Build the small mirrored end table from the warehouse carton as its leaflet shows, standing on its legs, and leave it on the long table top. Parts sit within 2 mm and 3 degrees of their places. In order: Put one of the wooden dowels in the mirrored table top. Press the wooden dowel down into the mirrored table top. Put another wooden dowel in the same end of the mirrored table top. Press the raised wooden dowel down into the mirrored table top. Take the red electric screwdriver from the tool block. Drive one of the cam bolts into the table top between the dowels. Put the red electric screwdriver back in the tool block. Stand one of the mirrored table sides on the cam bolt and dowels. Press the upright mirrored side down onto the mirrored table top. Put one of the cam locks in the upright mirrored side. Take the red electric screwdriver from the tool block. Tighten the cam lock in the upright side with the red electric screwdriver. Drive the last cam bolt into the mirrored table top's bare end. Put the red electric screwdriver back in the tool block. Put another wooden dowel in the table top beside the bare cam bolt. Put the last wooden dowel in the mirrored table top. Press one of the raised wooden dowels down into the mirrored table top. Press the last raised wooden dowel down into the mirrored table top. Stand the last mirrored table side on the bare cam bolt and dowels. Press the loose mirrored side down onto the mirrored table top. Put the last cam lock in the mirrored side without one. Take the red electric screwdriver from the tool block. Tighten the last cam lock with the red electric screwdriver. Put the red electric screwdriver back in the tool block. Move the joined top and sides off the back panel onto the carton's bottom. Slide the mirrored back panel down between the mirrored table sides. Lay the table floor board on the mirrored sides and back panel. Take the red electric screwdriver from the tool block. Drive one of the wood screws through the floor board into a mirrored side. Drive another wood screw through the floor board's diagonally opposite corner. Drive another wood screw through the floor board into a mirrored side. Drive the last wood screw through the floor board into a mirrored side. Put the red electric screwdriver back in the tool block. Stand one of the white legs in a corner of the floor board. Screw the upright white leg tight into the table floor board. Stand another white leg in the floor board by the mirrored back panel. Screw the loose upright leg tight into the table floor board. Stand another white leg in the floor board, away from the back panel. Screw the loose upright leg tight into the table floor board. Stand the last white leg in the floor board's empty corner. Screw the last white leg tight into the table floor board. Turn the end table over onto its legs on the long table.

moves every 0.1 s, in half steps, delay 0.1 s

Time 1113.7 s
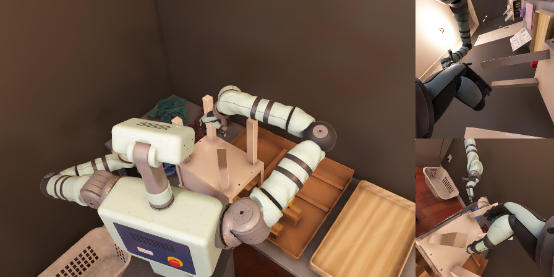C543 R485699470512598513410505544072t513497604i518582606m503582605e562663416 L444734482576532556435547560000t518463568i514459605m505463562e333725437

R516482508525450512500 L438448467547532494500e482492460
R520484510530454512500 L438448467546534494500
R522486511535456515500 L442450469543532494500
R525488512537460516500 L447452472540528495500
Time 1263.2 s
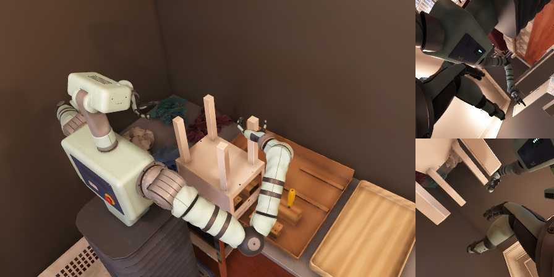C543 R522700481515500599401501515072t512497604i518581605m503582605e510735380 L421707518597501477523500597081t513510603i518412605m503411606e314717540

hold
R499498497 L499498497
R499506497e497518510 L499506497e500508500
R498516499e496538518 L498516499e500520500
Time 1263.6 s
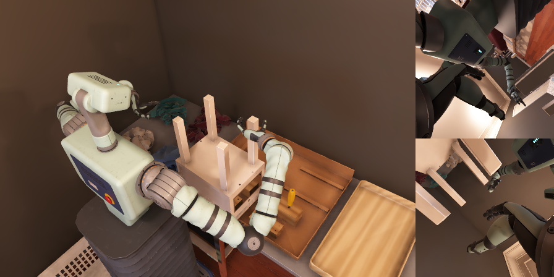C543 R522700481515500599401501515072t512497604i518581605m503582605e510735380 L421707519597501477523500597081t513510603i518412605m503411606e314717540

R498526499e496550521 L498526499e499532502
R498534499e498556517 L498534499e501540503
R498542499e497560514 L498542499e499546502
R498550499e493564514 L498550499e500550500
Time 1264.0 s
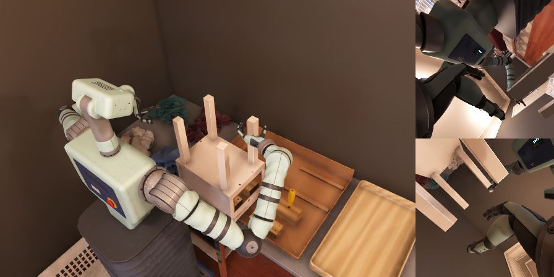C543 R522708481515500599401501515072t512497604i518581605m503582605e509745384 L421715519597501477523500597081t513510603i518412605m503411606e314724540

R498546499e495558511 L499548497e500546500
R498540499e498550508 L499540497e499542502
R499538497e501546507 L498536499e501540503
R499534497e502544505 L498534499e501538503
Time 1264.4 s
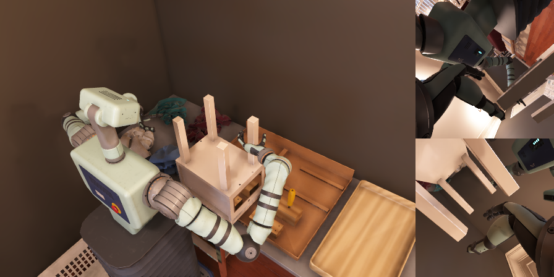C543 R522720482515500599401501515072t512497604i518581605m503582605e508760387 L421727519597501477523500597081t513510603i518412605m503411606e314736540

R498536499e502544505 L499536497e501538503
R498536499e502544505 L499536497e501538503
R498534499499500502500e504544506 L498534499e501538503
R498536499e504546506 L498536499e501540503
